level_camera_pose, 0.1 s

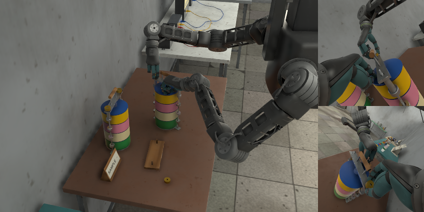R -27 850 1469, 0 100 1, 0 1 -100, 20, tips 15 29 124, 24 63 125, 7 65 125, -10 40 64. L 28 887 1367, -38 88 29, 72 47 -51, 0, tips 16 -47 120, 26 -54 127, 4 -45 122, -10 -41 60. Base. Camera 1125, -1 58 81, 100 1 0
R493713617500600501500501400020t500500500i500500500m500500500r500500500 L507722592462588529572547449000t500500500i500500500m500500500r500500500 B500500500

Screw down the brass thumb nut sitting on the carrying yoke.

R494713617500600501453501412004t501515495i499493497m499491497r500500497 L508726592464589526572545448000t498505502i499503499m500496502
